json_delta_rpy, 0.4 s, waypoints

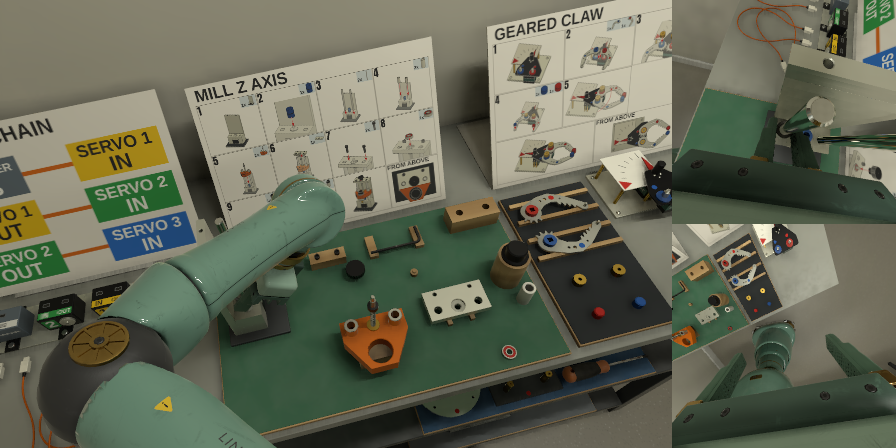R 423 -198 426, 0 0 -100, 0 -100 0, 110. L 454 484 117, -12 57 -81, 98 21 0, 20. Base. Camera 137 304 737, 58 5 -82, -2 -100 -7

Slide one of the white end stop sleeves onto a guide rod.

{"right": {"position": {"x": -0.4, "y": 0.2, "z": 0.0}, "rotation": {"roll": 0.0, "pitch": -0.1, "yaw": 0.0}}, "left": {"position": {"x": 0.0, "y": 0.0, "z": -8.0}, "rotation": {"roll": -0.1, "pitch": 0.3, "yaw": 0.1}, "grip": 0.00}, "base": {"forward": 0.0, "left": -0.4, "turn_left": 0.0}}
